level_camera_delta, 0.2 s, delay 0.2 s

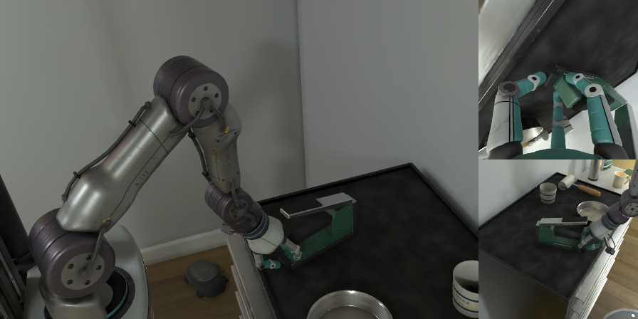R 6 799 792, 40 88 26, 75 -48 46, 31, tips 0 -26 123, 17 10 127, -18 10 127. Camera 837, -6 57 82, 99 11 0

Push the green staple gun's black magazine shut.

R498501499499500500503t500497500i502502500m498502500
